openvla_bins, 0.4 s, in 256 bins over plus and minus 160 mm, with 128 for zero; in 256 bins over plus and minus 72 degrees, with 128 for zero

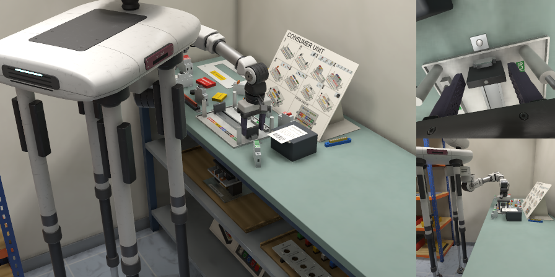R 159 -34 2128, -2 83 56, -87 27 -42, 62. Base. Camera 1077, -3 -87 -50

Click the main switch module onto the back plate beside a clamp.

116 95 130 128 124 125 143 128 128 128
